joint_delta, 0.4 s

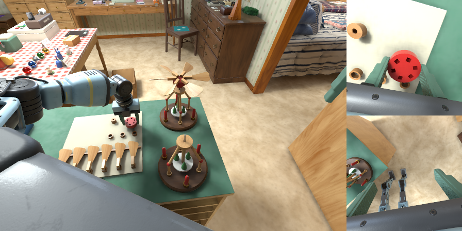R joints 126 41 -91 89 -73 103 -129, 490 -234 407, 0 0 -100, 0 -100 0, 110. L joints 88 50 -98 70 87 -68 51, 529 417 42, 0 0 -100, 51 -86 0, 56. Torso joints 491. Base. Camera 123 30 617, 65 26 -71, 38 -93 0

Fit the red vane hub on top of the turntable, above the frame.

R500501500501500500500500 L512509505517499485506490 B500500500
